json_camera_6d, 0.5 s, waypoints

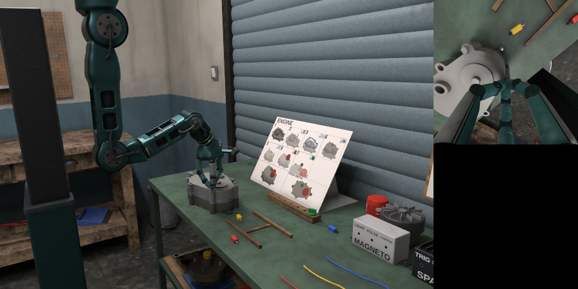R -18 136 1192, 5 97 23, -76 19 -62, 0, tips 0 -7 153, 6 3 153, -5 3 151. Base. Camera 520, -5 -97 -24
{"arm": {"position": [-0.018, 0.136, 1.192], "rotation": [0.651, 0.148, -0.745, -0.758, 0.189, -0.625], "gripper": 0.000, "thumb": [0.000, -0.007, 0.153], "index": [0.006, 0.003, 0.153], "middle": [-0.005, 0.003, 0.151]}, "base": [0.000, 0.000, 0.000]}

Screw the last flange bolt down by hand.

{"arm": {"position": [-0.016, 0.135, 1.193], "rotation": [0.650, 0.148, -0.745, -0.758, 0.189, -0.624], "gripper": 0.000, "thumb": [0.000, -0.001, 0.149], "index": [-0.002, -0.002, 0.148], "middle": [0.000, 0.000, 0.148]}, "base": [0.000, 0.000, 0.000]}
